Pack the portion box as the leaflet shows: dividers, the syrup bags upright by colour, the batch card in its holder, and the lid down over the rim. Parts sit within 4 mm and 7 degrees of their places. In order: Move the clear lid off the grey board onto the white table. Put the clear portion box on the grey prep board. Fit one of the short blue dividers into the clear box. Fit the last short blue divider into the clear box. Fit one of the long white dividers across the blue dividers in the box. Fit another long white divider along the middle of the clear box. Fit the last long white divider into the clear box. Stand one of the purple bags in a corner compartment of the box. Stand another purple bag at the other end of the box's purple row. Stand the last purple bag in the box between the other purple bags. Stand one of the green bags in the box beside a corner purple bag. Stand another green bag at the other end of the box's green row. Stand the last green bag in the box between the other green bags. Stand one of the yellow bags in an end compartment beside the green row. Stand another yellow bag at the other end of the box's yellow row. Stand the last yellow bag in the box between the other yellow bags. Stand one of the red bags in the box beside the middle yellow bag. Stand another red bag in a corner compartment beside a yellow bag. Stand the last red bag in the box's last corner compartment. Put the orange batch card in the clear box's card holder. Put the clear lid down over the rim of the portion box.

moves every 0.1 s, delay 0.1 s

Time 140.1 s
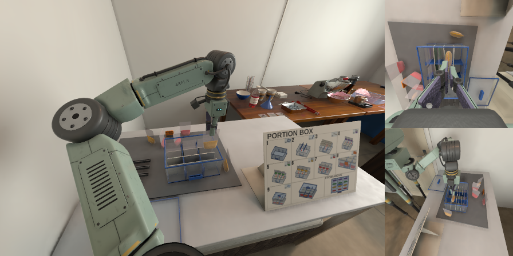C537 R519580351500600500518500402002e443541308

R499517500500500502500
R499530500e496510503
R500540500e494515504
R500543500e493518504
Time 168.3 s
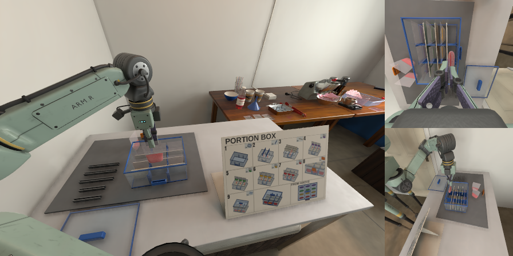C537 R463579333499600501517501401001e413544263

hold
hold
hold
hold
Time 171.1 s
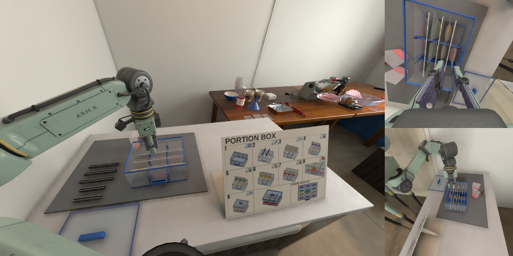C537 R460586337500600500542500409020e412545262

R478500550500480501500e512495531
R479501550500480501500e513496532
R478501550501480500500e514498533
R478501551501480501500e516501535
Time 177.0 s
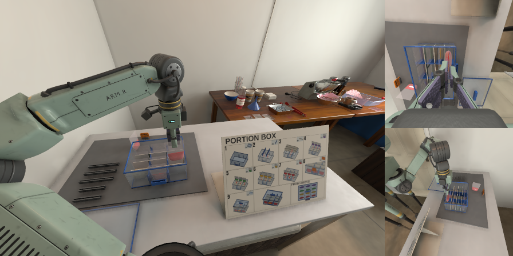C537 R483580335500600500518500402002e419538274

hold
hold
R499508500499500501500
R499517500499501502500
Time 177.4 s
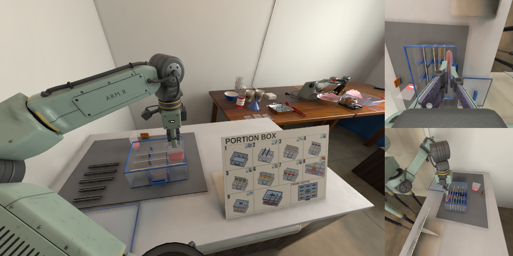C537 R483580335500600500518500402002e419538274

R499530500e496509502
R499539500e494513501
R499544500e493516502
R500541500e493516503
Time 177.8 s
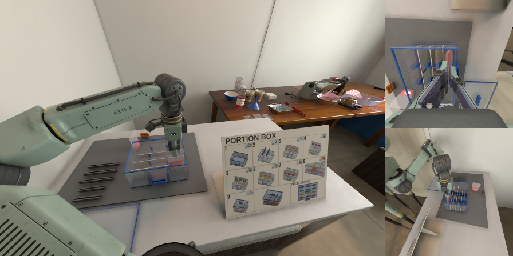C537 R482594335498600499517500401002e417542275

R501534499e495513503
R500523499
R500515500
R500511500
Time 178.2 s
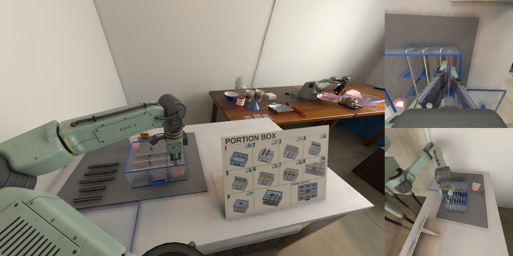C537 R482607335498600499517500401002e415548276

hold
R500502500500500500503
hold
hold
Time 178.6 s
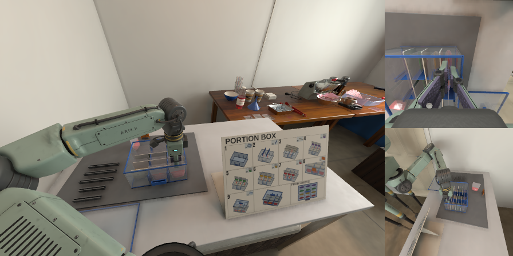C537 R482609335498600499517500401006e415549277

hold
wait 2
R500500500500497500500
R500500501500495500500
R501500501500492499500e498507502
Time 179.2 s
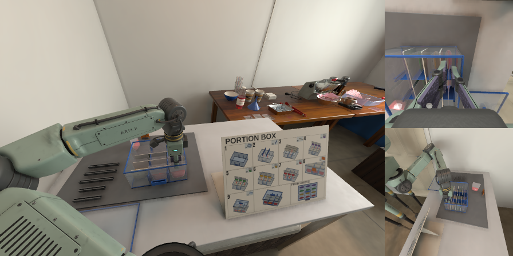C537 R482609335498600499518500402008e415549276

R502500501500490498500e496515504
R501500502501491499500
R500500501500494500500
R500500500500497500500
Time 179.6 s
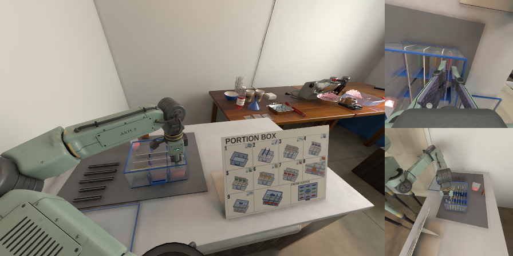C537 R483609335500600500531500405008e414552277

hold
R500500500
R500500500500500500503
R500500500500500500503
R500500500500500500503
R500500500500500500503
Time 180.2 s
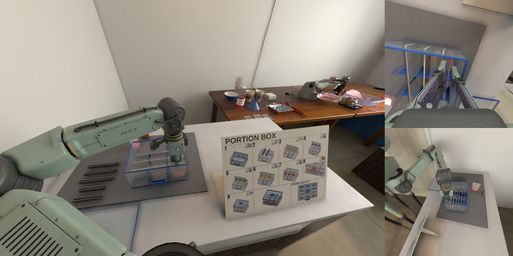C537 R483609335500600500533500406008e414552277

R500500500500500500503
R500500500500500500495
hold
hold
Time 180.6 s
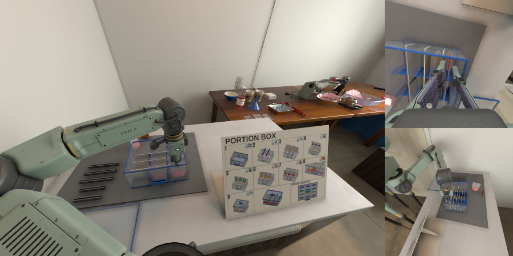C537 R483609335500600500533500406011e414552277

hold
hold
R500499500
R500497500500501500500
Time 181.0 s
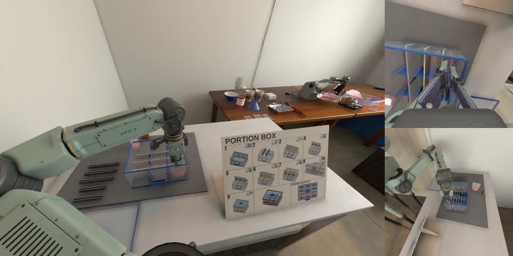C537 R483609335500600500533500406002e414552277

R500496500500502500500
R500497500500505500500
R499498499500509500500
R499500499500510500500
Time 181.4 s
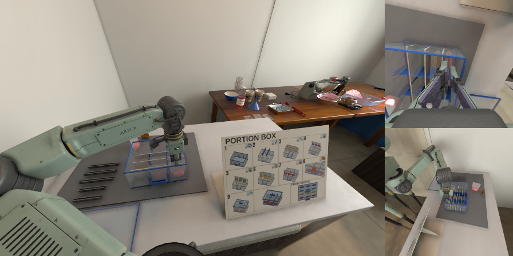C537 R483608335500600500528500404002e414552277

R499501499500508500500
R500503500500505500500
R500504500
hold
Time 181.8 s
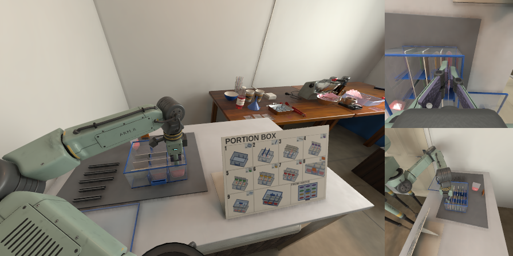C537 R482608335500600500518500402002e413554278

R500501500500500500503
hold
hold
hold
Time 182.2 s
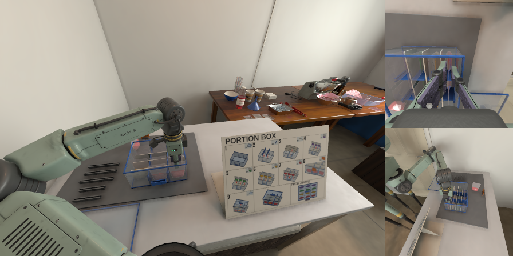C537 R482609335500600500518500402008e413555278

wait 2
R500489500
R499477500500499500500
R498466501500494500500e505482496
R495463503500489500512e506477493
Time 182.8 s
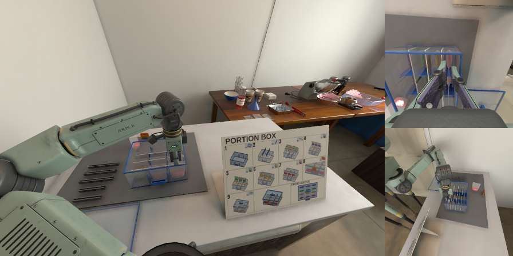C537 R482603335500600500519500402008e413553277

R485473511500484500500
R473487520500481500500
R465497525499480500500
R463500527500480500500e500498497
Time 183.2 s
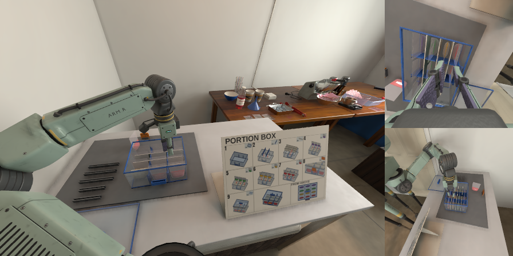C537 R474593341500600500542500409020e415547275

R462501528500479500500e501496498
R464500527501480501500
R464500527501480501500
R463500527501480501500
